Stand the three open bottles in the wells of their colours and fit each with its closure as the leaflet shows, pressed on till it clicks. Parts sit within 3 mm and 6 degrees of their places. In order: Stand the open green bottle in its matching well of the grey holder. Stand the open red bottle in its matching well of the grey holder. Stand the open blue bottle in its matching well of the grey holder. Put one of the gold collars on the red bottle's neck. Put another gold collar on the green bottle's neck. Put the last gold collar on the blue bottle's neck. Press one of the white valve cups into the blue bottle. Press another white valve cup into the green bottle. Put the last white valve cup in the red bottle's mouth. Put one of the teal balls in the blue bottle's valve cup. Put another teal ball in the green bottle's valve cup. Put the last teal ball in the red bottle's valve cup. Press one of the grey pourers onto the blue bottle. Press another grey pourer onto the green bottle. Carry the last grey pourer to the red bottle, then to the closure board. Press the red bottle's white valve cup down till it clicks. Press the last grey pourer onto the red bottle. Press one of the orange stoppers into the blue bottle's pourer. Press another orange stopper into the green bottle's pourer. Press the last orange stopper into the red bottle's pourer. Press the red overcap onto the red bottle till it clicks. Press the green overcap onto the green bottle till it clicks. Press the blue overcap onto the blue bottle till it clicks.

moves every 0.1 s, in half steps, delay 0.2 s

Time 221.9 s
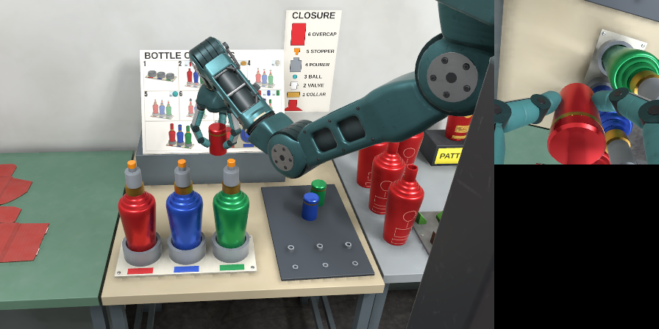C533 R481639492500600501489501401036t500474652i522513651m476514652e526610436

R413466451500484500500i469483481m532480479
R414470449499484502500i469483481m532480479
R412474448499486502500i469483481m532480479
R410480448500486500500i469483481m532480479
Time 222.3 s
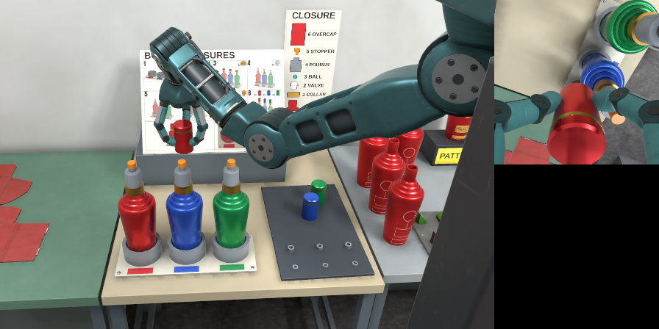C533 R465632483500600500499500400036t500474652i522513651m476514652e515601432

R412488448500484500500t500528486i467482479m534479477
R425498455499486502500t500531483i464480474m537477472
R440506464501490503500t500534480i460478470m541475467
R469506481501494503500t500535478i459477467m542474464
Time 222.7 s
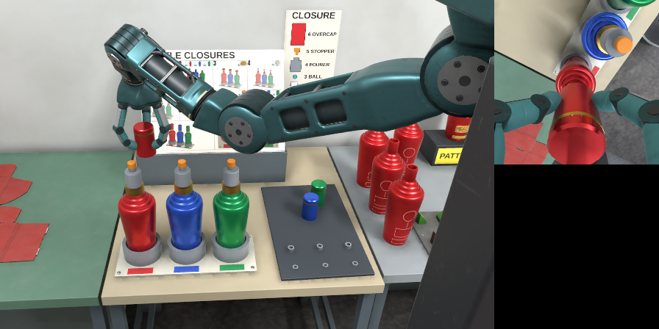C533 R446630472501600500510500401035t500475652i522513651m476514652e505590427

R491500495i459477468m542474465
Rt500533481i461479471m540475468
Rt500528485i467482478m534478475
Rt500525487i469484481m532479478
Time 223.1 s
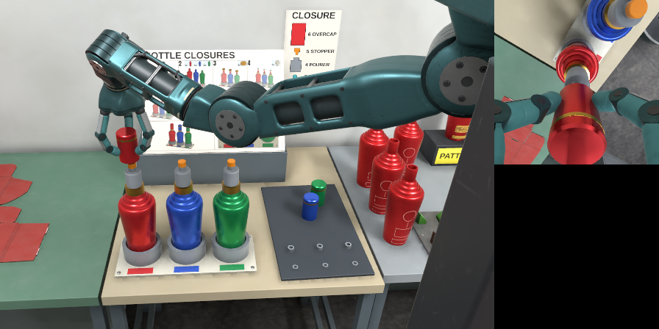C533 R442630469500600500513501401035t500475651i522513651m476514651e503588425

Ri469484481m532479478
R502510501i469484481m532479478
R504526501499500497500i469484481m532479478
R504540501i469484481m532479478
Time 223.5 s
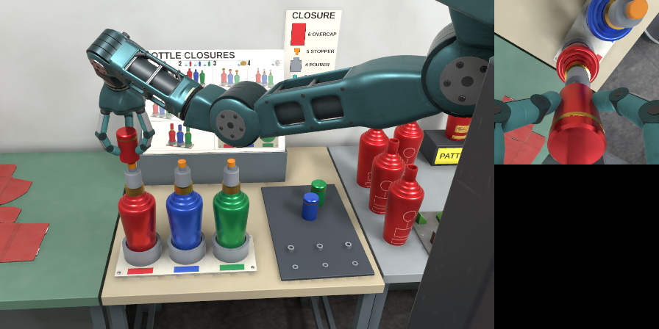C533 R442631469499600500513501401036t500475651i522513651m476514652e504589425

R502546501i469484481m532479478
R502550501i469484481m532479478
R500552500i469484481m532479478
R500546500i469484481m532479478
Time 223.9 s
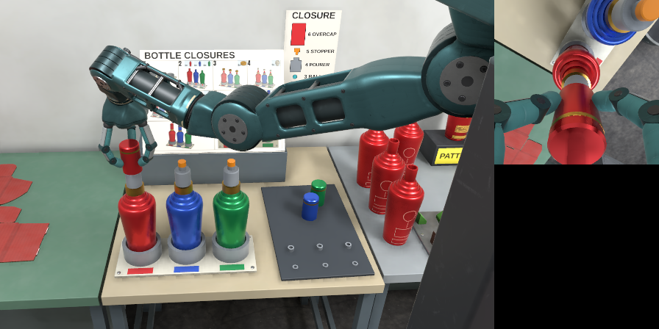C533 R443641469501600500513500401036t500475651i522513651m476514652e504590425

R501534498i469484481m532479478
R500526500i469484481m532479478
R500524500i469484481m532479478
R503526499t499529485i465482477m535477474
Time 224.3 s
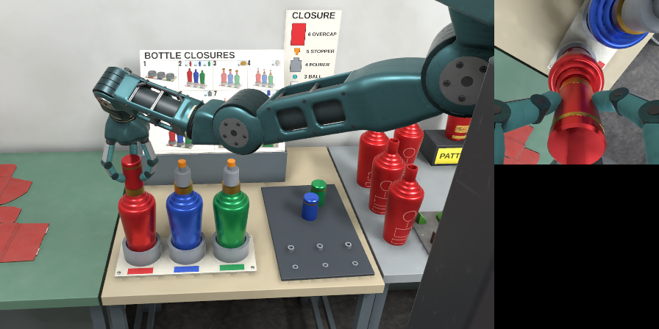C533 R442648469500600500513500401036t500475651i522513651m476514651e505591425

Rt499532482i462479472m538475470
R500520500t499535479i459478468m541474465
R500512500i459478468m541474465
R500504500t500535478i459476467m542476467
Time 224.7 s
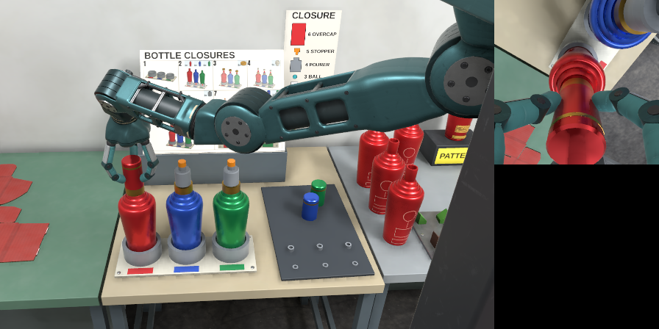C533 R443649469500600500513500401035t500475651i522513651m477513651e505591425

R500496500
R500492500
hold
hold
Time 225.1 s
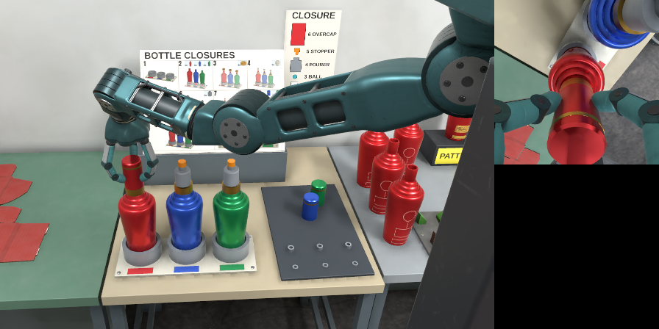C533 R442648469501600500513500401035t500475651i522513651m477514651e505592425

R503492499
hold
hold
hold
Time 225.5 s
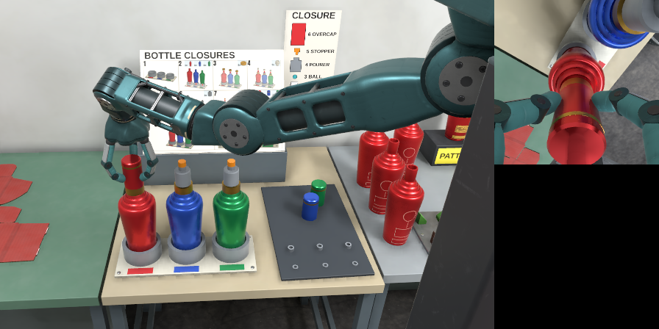C533 R443648469501600500513500401035t500475651i522513651m477514651e505592425

R500502500t500519491i476486487m524486487
R501504498t500501500i499500500m501500500
R501502498t500499500i501500500m499500500
R501502498t500499500i501501500m499500500
R498500499t500499500i501500500m499500500
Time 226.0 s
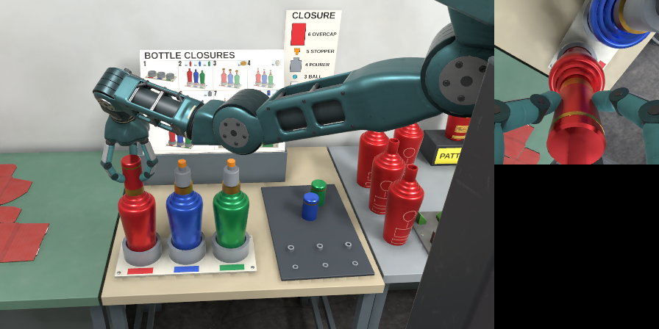C533 R443648469500600500513500401039t500473652i524514652m475515652e505591425

R498496499t500498500i501501500m499501500
R500478500t500495500i504503500m496502500
R500458500t500494500i505503500
R502440501t500496500i505503500
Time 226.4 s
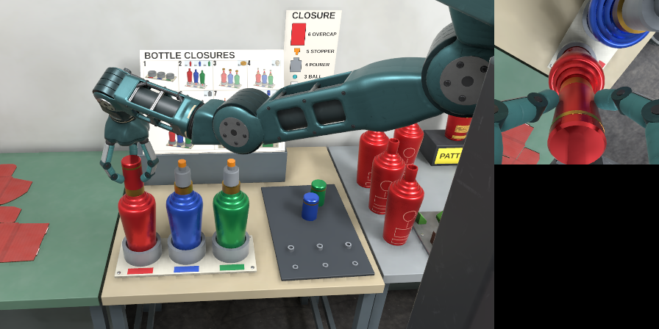C533 R442648469501600500513500401043t500471652i525515652m474515652e505591425

R504434501i502501500
R513446506
R527464514m500500501
R554484527498502499500
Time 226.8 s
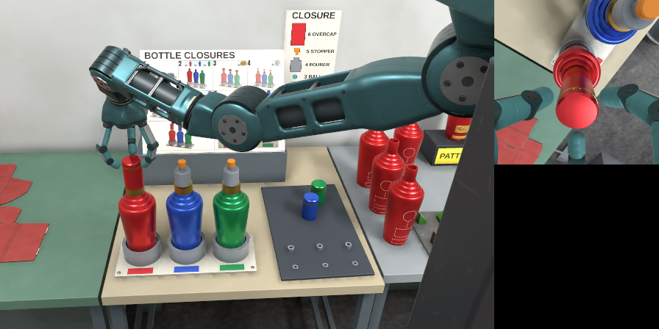C533 R443635469500600500513500401052t500466652i530517652m471517652e504590426

R579498540500506500500
R594514547500506500500t500500501
R596524548500506500500
R592532545499506497500
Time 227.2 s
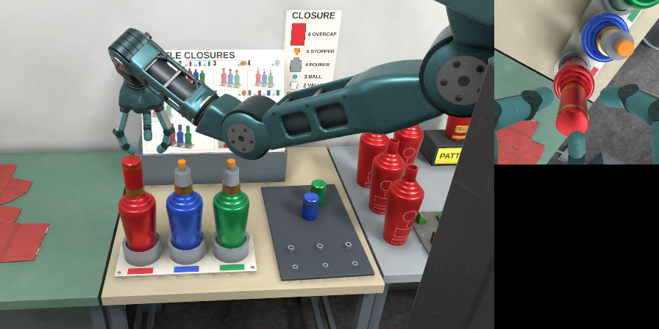C533 R456632476500600500510500401052t500466652i530517652m470517653e513601429

R591540544499506497500
R587544543500506500500
R587546543500508500500
R589548543500508500500
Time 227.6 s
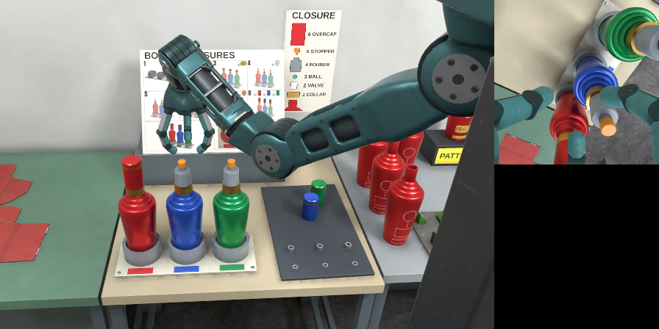C533 R476640486500600500506500400052t500466653i530517652m471517653e526612433

R589548542501506498500
R586548540501506498500
R586548540500508500500
R585548542500508500500
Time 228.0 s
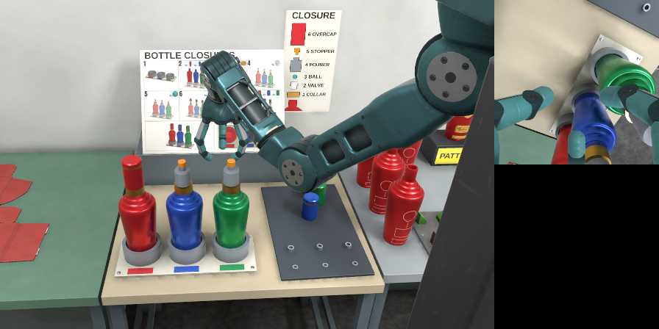C533 R498651497500600500500500400052t500466653i530517652m471517653e538619434

R587548543500506500500
R587548541500506500500
R587550541501506498500
R585550542503506499500
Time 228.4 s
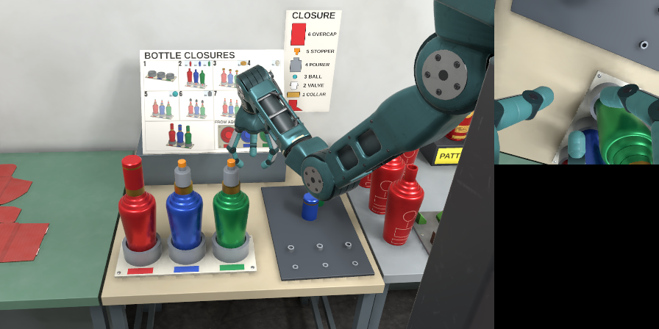C533 R514661505500600499495499400052t500466653i530517652m471517653e549624435

R587550541502508501500
R587550541502508501500
R587548543500506500500
R585548542500506500500
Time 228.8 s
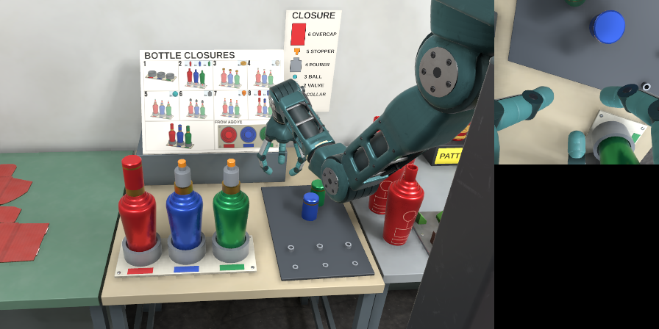C533 R533672514500600499490499401052t500466653i530517652m471517653e558625437

R583548542503506499500
R573542534503506499500
R558532527
R533518516502502501500
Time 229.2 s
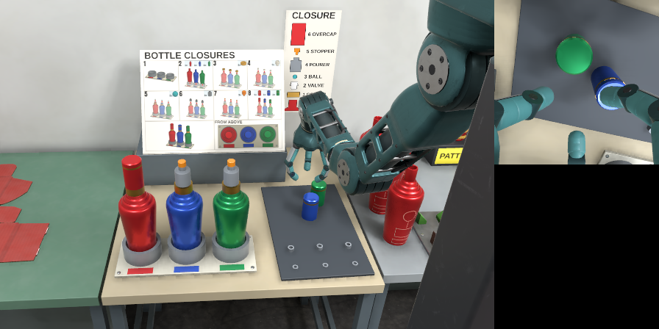C533 R554684524500600499485499401052t500466653i530517652m471517653e565623442

hold
hold
R498498499
hold
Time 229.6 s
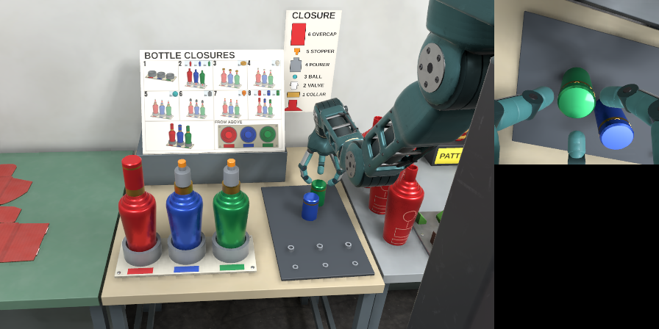C533 R558686526500600500484500401052t500466653i530517652m471517653e566622444

R500500500
R500512500
R500534500
R500548500
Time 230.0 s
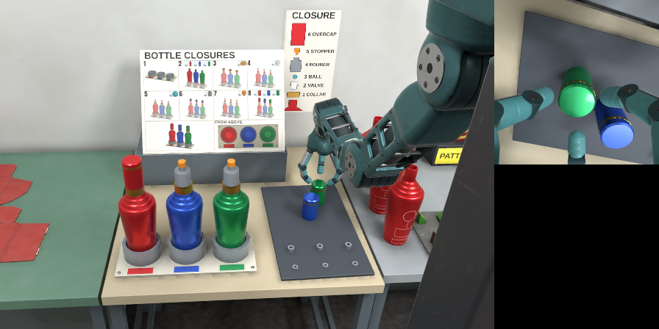C533 R558688526500600500484500401052t500466653i530517652m471517653e566622444

R499552502
R499546502t500506500i497498501m505497500
R500536500
R500522500t500506500i496498501m505497500
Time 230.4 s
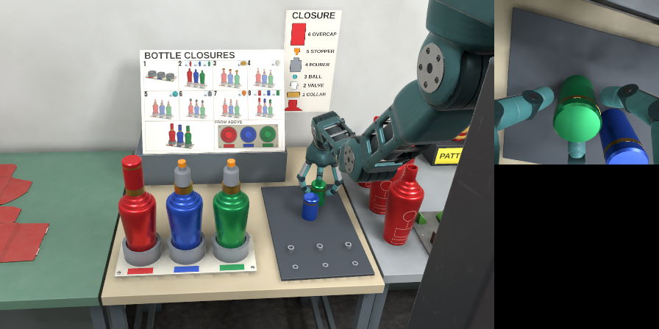C533 R558697526500600499484499401050t500467653i529517652m471517653e566620447

R500510500t500506500i495497500m505497500
Rt500506500i495497500m505497500
Rt500502499i498499499m502499499
Rt500515493i480489490m519489490
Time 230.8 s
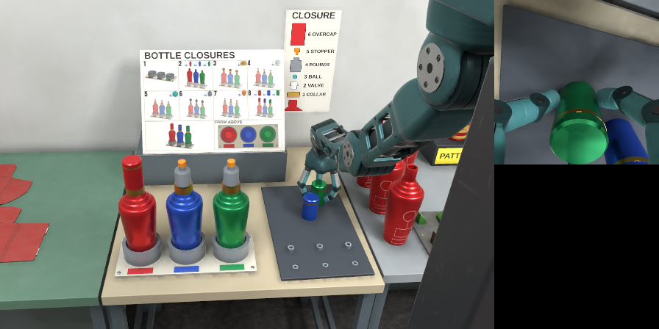C533 R558700526500600500484500401039t500474654i526515654m476514654e566619448

Rt500529484i464479476m535480475
Rt500538476i455474463m544475462
R500488500t500536477i456475464m543475464
R500468500
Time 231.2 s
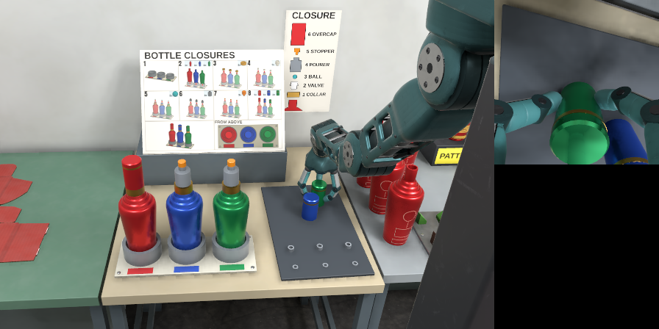C533 R558701526500600500484500401035t500476652i524514652m478513652e566619448

R495444496
R486422493500496500500t500534479
R472410482499490497500
R460410474498488499500
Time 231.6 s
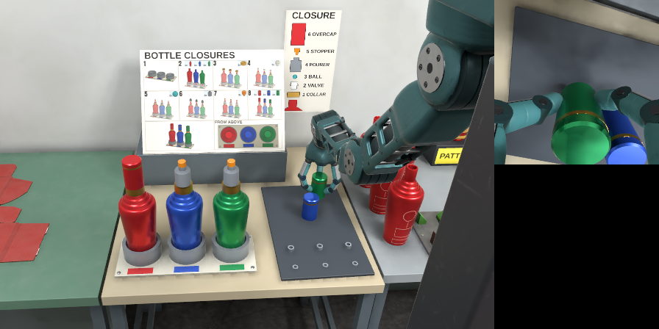C533 R556689525500600500485500401035t500476651i524514652m478513651e566623443

R451416464498486499500
R449422459498486499500
R444424453498484499500
R443428451497484501500
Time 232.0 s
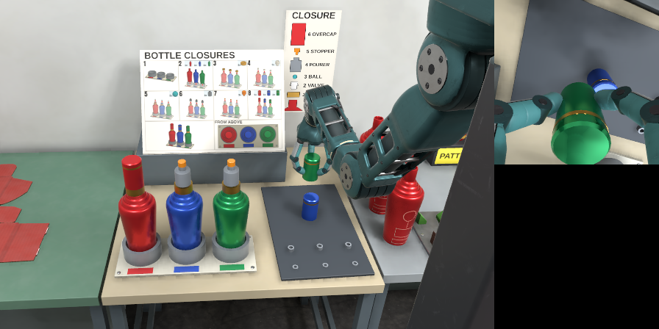C533 R547670518501600501495501400035t500476651i524514652m478513651e563626438

R441432450497486501500
R439432449498484499500
R438432447498484499500
R438434447498484499500
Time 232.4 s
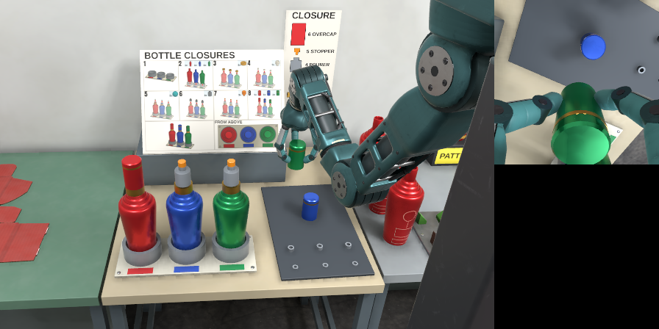C533 R534655507501600501507500400035t500476651i524514652m478513651e558627435

R438436447498484499500
R437436444497486501500
R437438444497486501500
R433442443498484499500
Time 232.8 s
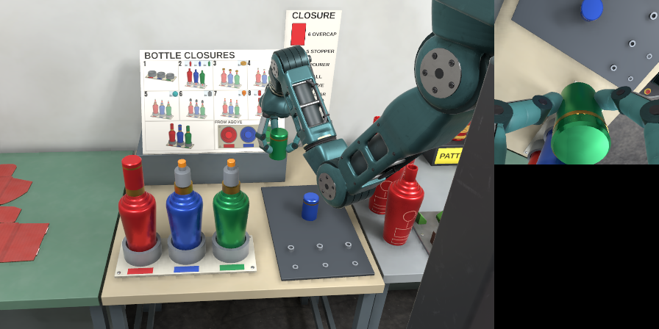C533 R521641495501600500518500402035t500476651i524514652m478513651e550625434

R430452440500484500500
R427464435500484500500
R431482438498484499500
R442500448498488499500
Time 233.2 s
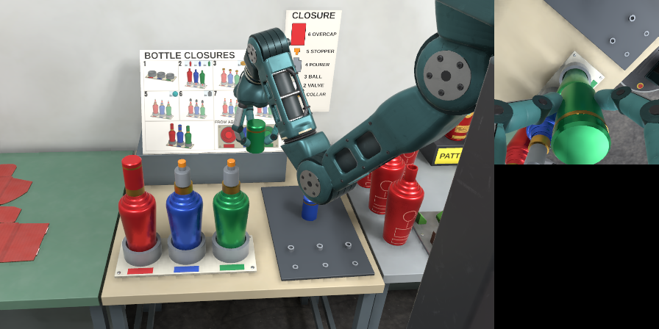C533 R504630480501600501531501405035t500476651i524514652m478513651e540622431

R459506465497492501500i456476464m543476465
Ri456476464m543477465
R498500499i456476464m543477465
Ri456476464m544477464
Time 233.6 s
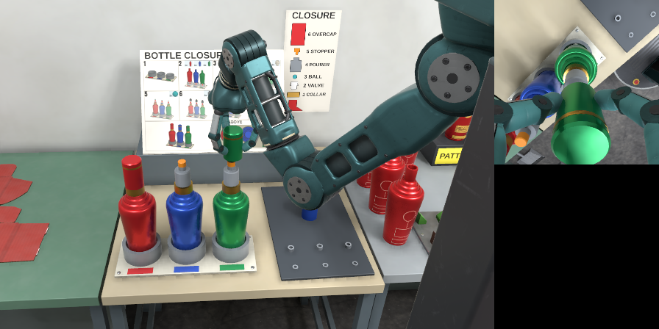C533 R497631473501600500536500407035t500476651i524514652m478513651e536622428

Ri456476464m544477464
R498510499i456476464m544477464
R497526501502500501500i455476464m544477464
R497540501i455476464m544477464
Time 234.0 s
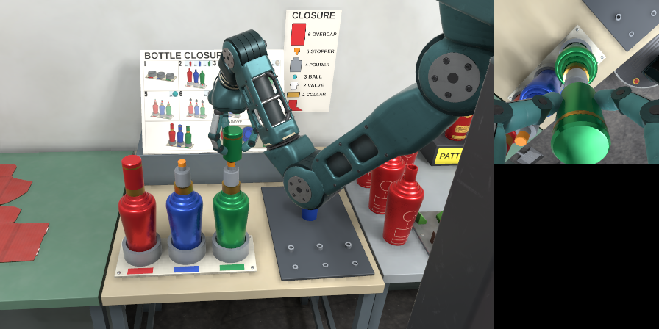C533 R497632474500600500536500407035t500476651i524514652m478513651e537622428

R500548500i455476464m544477464
R500550500i455476464m544477464
R500550500499500502500i455476464m544477464
R500544500i455476464m544477464
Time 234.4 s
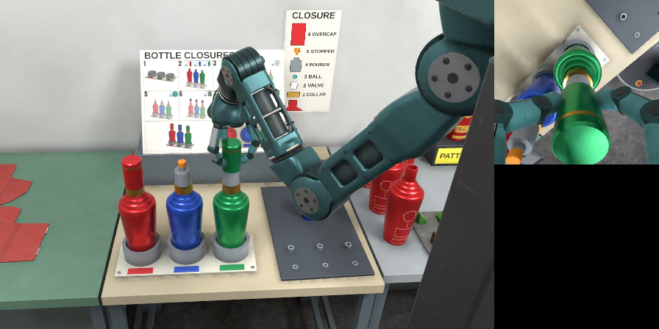C533 R497641474500600500536500407035t500476651i524514652m478513651e541626424

R500534500i455476464m544477464
R500526500i455476464m544477464
R502524501i455476464m544477464
R502524501i455477465m544477465
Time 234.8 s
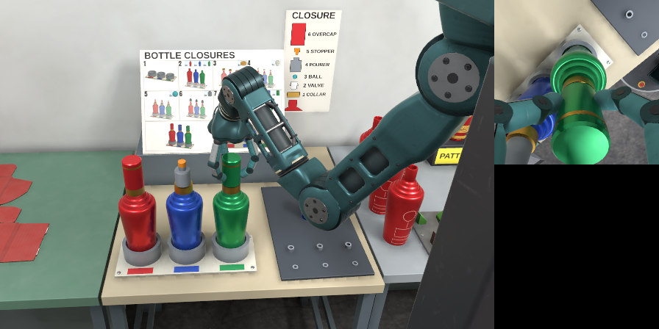C533 R497649474499600500536501407035t500477651i524514652m478513651e544628421

R500522500
R500518500
R500510500
R500502500
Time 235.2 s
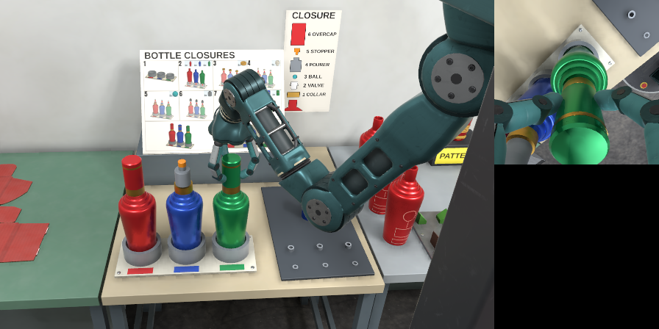C533 R497649474499600501536501407035t500476651i524514651m478513651e544629421

R500494500
R500492500
R500492500
hold
